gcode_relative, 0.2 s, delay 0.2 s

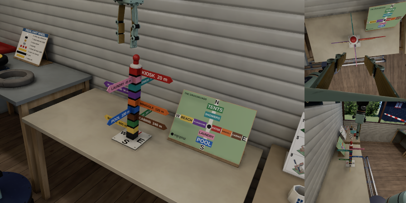R 464 -684 583, 1 0 -100, -25 -97 0, 80. Camera -446 -1372 839, 78 45 -44, 53 -84 8

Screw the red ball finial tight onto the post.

G91 G1 X-3.3 Y0.2 Z0.2
